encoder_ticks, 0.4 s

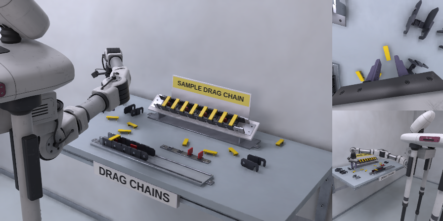R joints -11 98 -92 49 -82 94 -73, 792 396 914, 0 0 -100, 73 68 0, 38. Torso joints 581. Base. Camera -379 -1183 1674, 64 68 -37, 74 -67 4
1926,3163,1000,2610,1110,3115,1222,38,581,0,0,2048

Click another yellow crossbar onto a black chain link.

1928,3158,997,2617,1104,3104,1231,38,581,0,0,2048
